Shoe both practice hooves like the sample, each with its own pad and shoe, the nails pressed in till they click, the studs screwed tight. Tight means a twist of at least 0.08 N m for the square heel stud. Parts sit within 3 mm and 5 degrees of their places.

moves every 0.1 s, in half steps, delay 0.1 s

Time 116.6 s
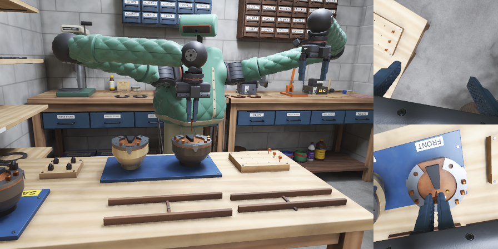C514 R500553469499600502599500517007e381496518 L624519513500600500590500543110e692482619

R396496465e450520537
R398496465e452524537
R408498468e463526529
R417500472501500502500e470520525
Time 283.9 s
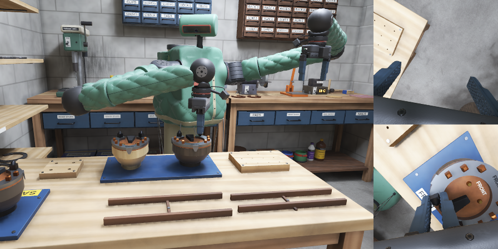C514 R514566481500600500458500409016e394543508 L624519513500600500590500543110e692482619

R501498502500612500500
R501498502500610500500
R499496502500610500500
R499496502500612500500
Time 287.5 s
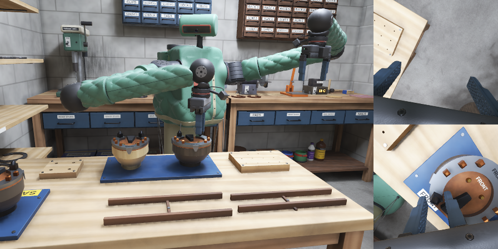C514 R513566481500600500489500401028e393539508 L624519513500600500590500543110e692482619

R501496504500392500500
R501496504500390500500
R503496503499390498500
R501496502499390498500
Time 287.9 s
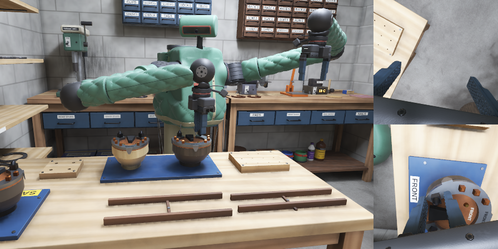C514 R514566482500600500565500424028e393538508 L624519513500600500590500543110e692483619

R501496502500392500500
R501498504500390500500e509500495
R501498504500392500500
R501496502498394501500
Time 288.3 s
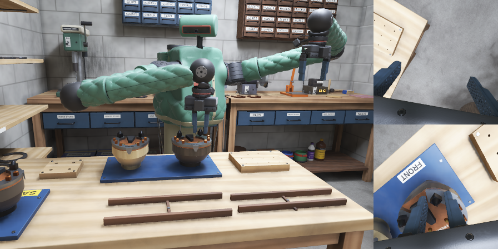C514 R514566482500600501600500494028e393538508 L624519513500600500590500543110e692482619

R501498502498398501500
R501496504500414500500
R501496504500434500500
R501496502500460500500
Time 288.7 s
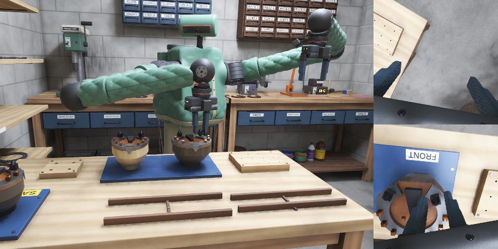C514 R514566482500600500583500556028e393538508 L624519513500600500590500543110e692483619

R501498502500482500488
R501498504500494500500
hold
hold
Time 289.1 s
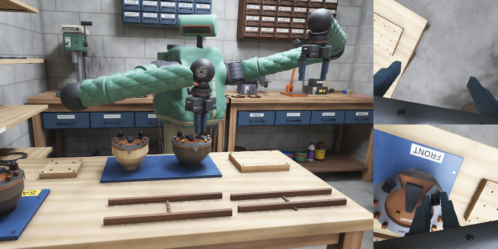C514 R514566482500600500578500563016e393538508 L624519513500600500590500543110e692483619

R501496502500514500500e507500496
R501496502500548500500
R501496504500578500500
R501498504500596500500
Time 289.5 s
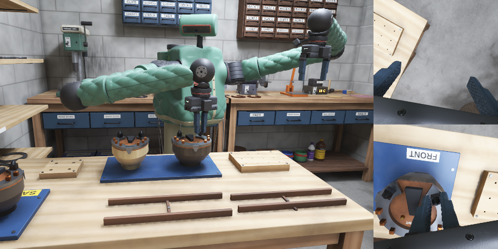C514 R514566482500600500594500535016e393538508 L624519513500600500590500543110e692482619

R501498502500606500500e509504495
R501496502500610500497
R501496502500612500509
R501496502501610502500
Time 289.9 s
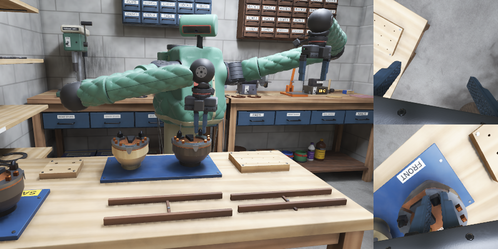C514 R514566482501600500590500456014e393538508 L624519513500600500590500543110e692482619

R501496504500612500500e509504495
R501496504500610500500
R499496502500612500500
R501498502500610500500
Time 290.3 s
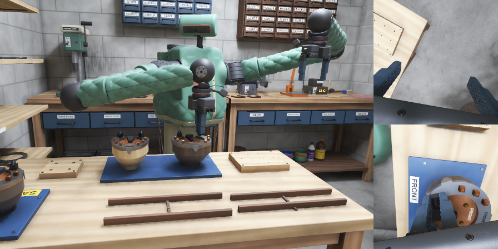C514 R513566482500600500528500404016e393539508 L624519513500600500590500543110e692482619

R501498504498610501500e511504495
R501496504500610500500
R501496504500610500500
R501496504500610500500e509506495
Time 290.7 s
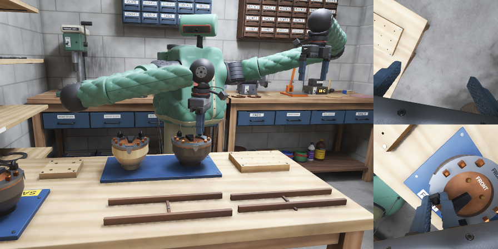C514 R513566482500600500448500415016e393539508 L624519513500600500590500543110e692482619

R501496504500608500500
R501496504500612500500
R501496502500610500500e511506495
R501498502500610500500
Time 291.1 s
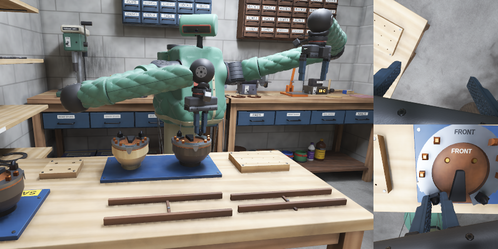C514 R513566482500600500402500480016e393539508 L624519513500600500590500543110e692482619

R501498502500610500500
R501498502501610502500e510504493
R501498502501604502500
R501496504500588500500
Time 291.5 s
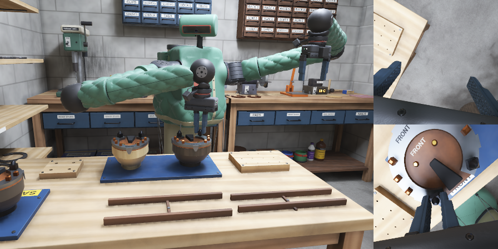C514 R514567482499600500417500556016e394540508 L624519513500600500590500543110e692483619

R501496504500564500500
R501496502500532500500
hold
hold
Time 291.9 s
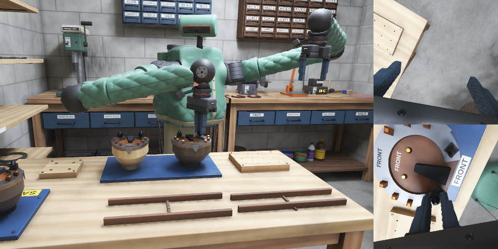C514 R514567482500600500438500578016e394540508 L624519513500600500590500543110e692483619

R501496504500498500512
hold
hold
hold
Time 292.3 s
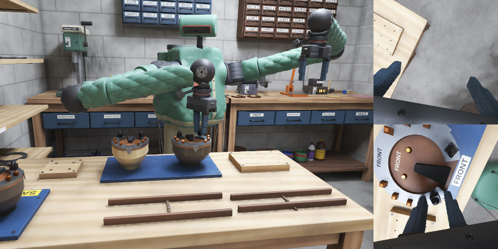C514 R514566482500600500437500578028e394540508 L624519513500600500590500543110e692483619

R501498502500498500500
R501498502500472500500
R501496502498436501500
R501496502498410501500
R501496504500396500500e505500496
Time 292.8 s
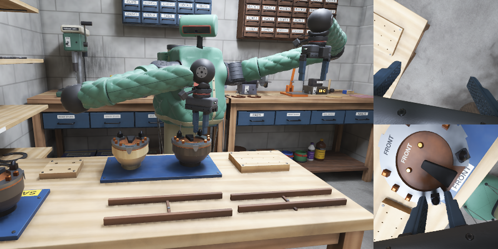C514 R514567481500600500411500545028e394540508 L624519513500600500590500543110e692483619

R501498504500394500500
R501496502500392500500
R501496502500392500500
R501496502500390500500e505500496
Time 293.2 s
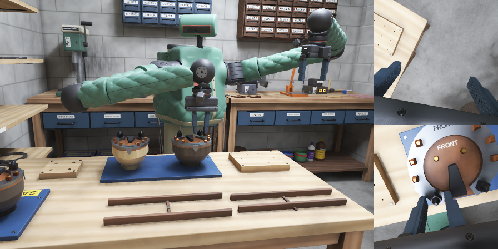C514 R514567482500600500405500468028e394540508 L624519513500600500590500543110e692483619

R501498504500390500500
R501496504499390498500
R501496502499392498500
R501496502500392500500
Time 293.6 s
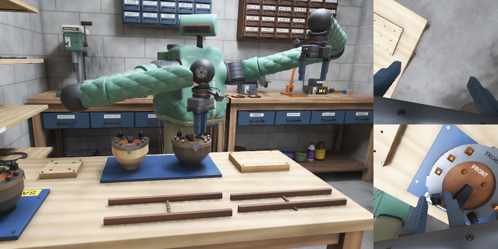C514 R513567482500600500450500413028e393539508 L624519513500600500590500543110e692482619

R501496504500390500500e509496493
R501496504500392500500
R501496502500390500500
R501496502500390500500
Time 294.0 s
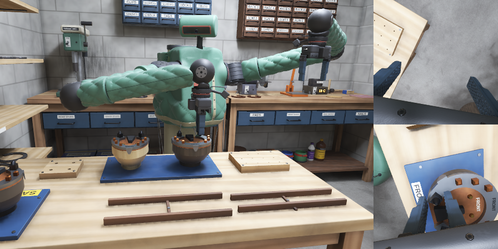C514 R514567482500600500539500408028e393538508 L624519513500600500590500543110e692483619

R501498502500392500500
R501498504500392500500
R501496504500392500500e509500495
R501496502500390500500
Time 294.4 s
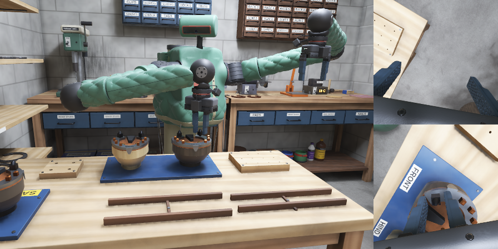C514 R513567482500600500594500465028e393538508 L624519513500600500590500543110e692483619

R501496502500392500500
R501498504500394500500
R501496504500408500500
R501496502500424500500e507500496
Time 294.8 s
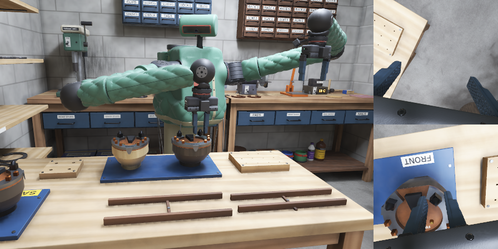C514 R513567482500600500592500540028e393538508 L624519513500600500590500543110e692483619

R501498502500448500500
R501498502500472500488
R501498504500488500500
hold
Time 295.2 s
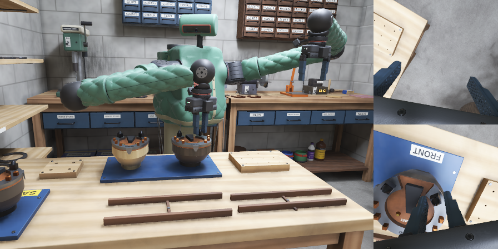C514 R513567482500600501578500563016e393538508 L624519513500600500590500543110e692482619

hold
R501496504500502500500
R501496504500530500500
R501496502500566500500
R501496502500590500500
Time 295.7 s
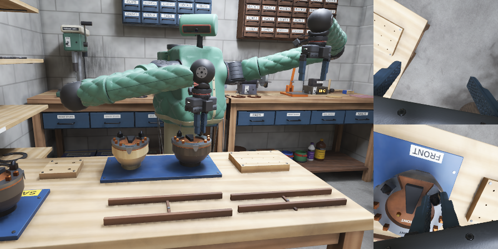C514 R513567482500600501587500550016e393538508 L624519513500600500590500543110e692482619

R501496504498604501497e507504496
R501496504498610501509
R501496502500612500500
R501498502500608500500
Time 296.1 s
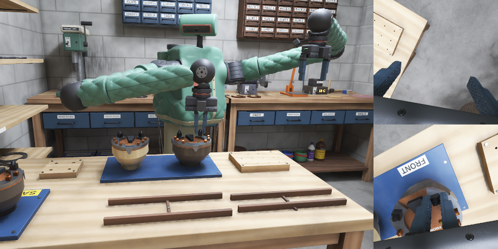C514 R514567482500600500597500475015e393538508 L624519513500600500590500543110e692482619

R501496502500608500500e507500494
R501496502500608500500
R501496502500612500500
R501496504500610500500
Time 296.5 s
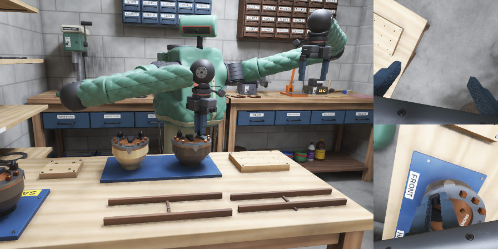C514 R514567482500600500548500412016e393538508 L624519513500600500590500543110e692483619

R501496504500610500500
R501498504500612500500
R501498504500612500500
R501498504500612500500e509500495
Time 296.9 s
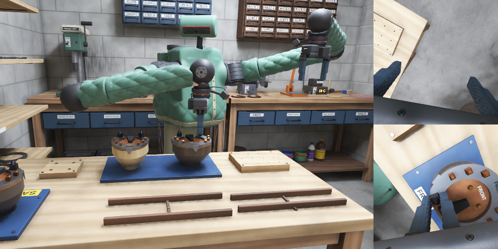C514 R513567482501600500467500405016e393539508 L624519513500600500590500543110e692483619

R501496504501610502500
R501496504501608502500
R501498504500608500500
R501498502500612500500
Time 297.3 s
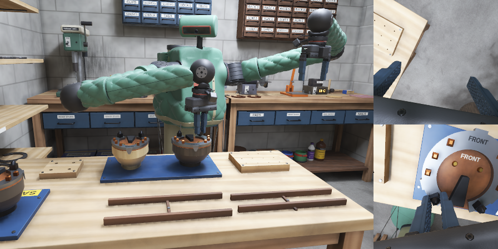C514 R513567482500600500408500460016e393539508 L624519513500600500590500543110e692483619

R501496502500610500500
R501496502500608500500
R501496502498608501500e509500495
R501496502498594501500
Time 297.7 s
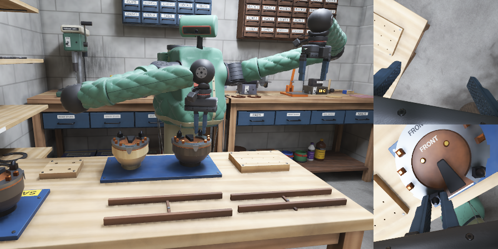C514 R514567482500600500408500540016e393540508 L624519513500600500590500543110e692483619

R501496502500576500500
R501496504500548500500
hold
hold
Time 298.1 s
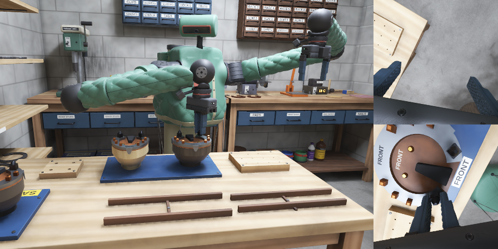C514 R514567482500600500437500577016e393540508 L624519513500600500590500543110e692483619

R501498502500500500512
hold
hold
hold
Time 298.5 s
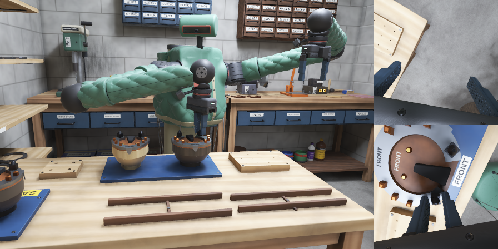C514 R514567482500600500437500578028e393540508 L624519513500600500590500543110e692483619

R501496504500498500500
R501496504500470500500
R501496502500434500500
R501496502500408500500
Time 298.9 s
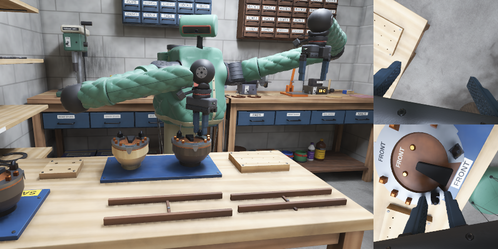C514 R514567482500600500420500560028e393540508 L624519513500600500590500543110e692483619

R501496504500398500500
R501498504500392500500e507498496
R501498502500390500500
R501496502500392500500
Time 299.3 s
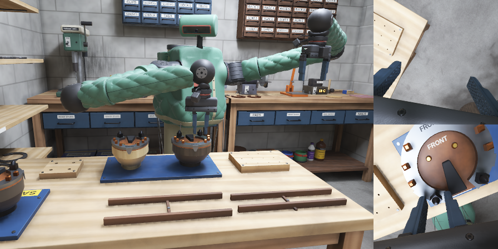C514 R514567482500600500401500487028e393539508 L624519513500600500590500543110e692482619

R501496504500390500500
R501496502500392500500
R501496502500394500500
R501496502499394498500e505498496
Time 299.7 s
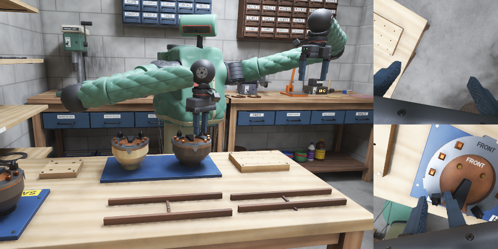C514 R514567482500600500434500425028e394539508 L624519513500600500590500543110e692483619

R501496504499390498500
R501496504498390501500
R501498504500392500500
R501498502500390500500
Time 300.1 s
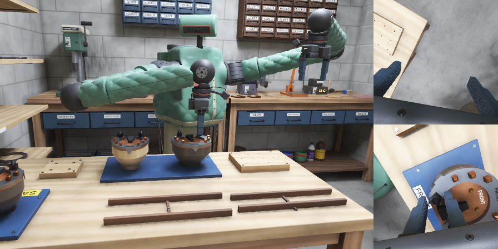C514 R514567482500600500509500400028e393539508 L624519513500600500590500543110e692483619

R501496502500390500500e505500496
R501496502500390500500
R501496502500392500500
R501498504500394500500
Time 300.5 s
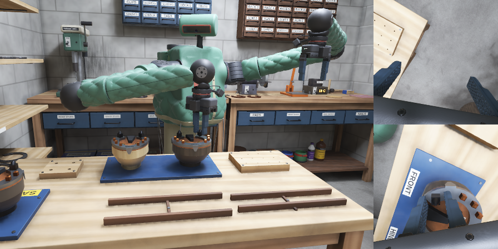C514 R513567482500600500584500446028e393538508 L624519513500600500590500543110e692482619

R501496504500390500500
R501496504500390500500e507496494
R501496502500394500500
R501496502500404500500
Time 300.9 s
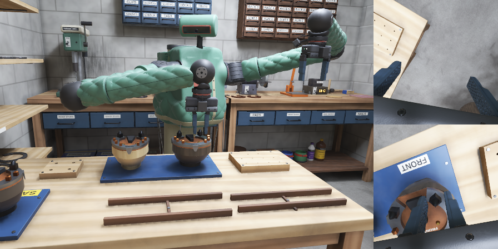C514 R513567482500600500597500524028e393537508 L624519513500600500590500543110e692483619

R501496502500422500500
R501498504500448500500
R501496502500472500488
R501496502500486500500
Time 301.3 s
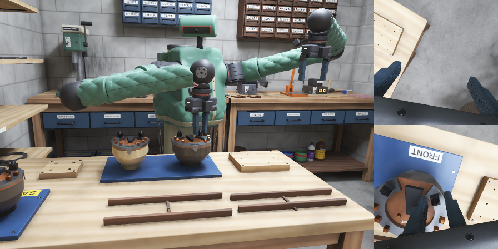C514 R514567482500600501579500562027e393538508 L624519513500600500590500543110e692483619

hold
hold
R501496504498504501500
R501496504498530501500
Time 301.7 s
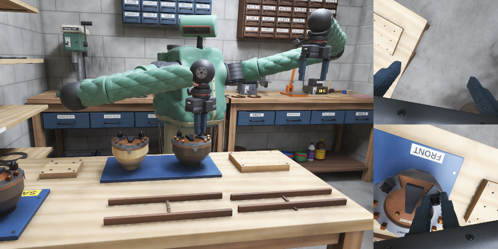C514 R513567482500600500578500563016e393538508 L624519513500600500590500543110e692483619

R501496504500564500500
R501496502500590500500
R501496502500606500500e507500496
R501498504500610500500
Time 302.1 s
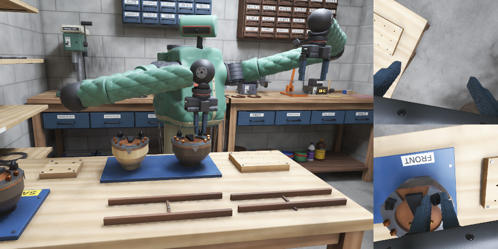C514 R513567482500600500600500507016e393538508 L624519513500600500590500543110e692483619

R501498504500612500497
R501498504500610500509 L501498504
R501496502500610500500
R501496502500608500500
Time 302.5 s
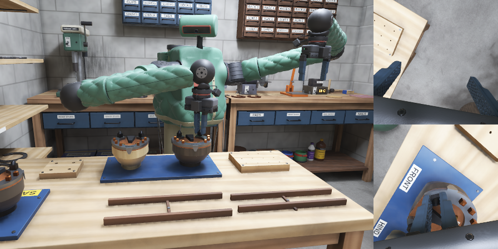C514 R514567482500600500572500431016e393538508 L624519513500600500590500543110e692483619

R501498502500610500500
R501498504500610500500e507502496
R501498504500610500500
R501496504500612500500
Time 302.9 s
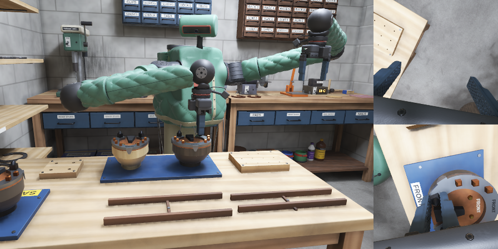C514 R514567481500600500498500400016e393539508 L624519513500600500590500543110e692483619

R499496504501610502500
R501496504501612502500
R501496504500610500500
R501496504498610501500e507502496
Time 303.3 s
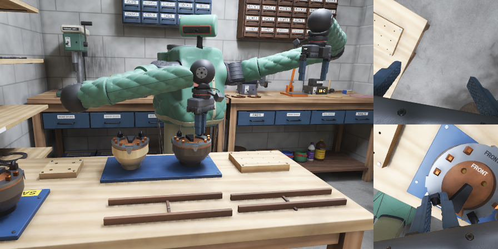C514 R513567482500600500425500434016e393540508 L624519513500600500590500543110e692483619

R501496504500612500500
R501496502500612500500
R501498502500610500500
R501498502500610500500
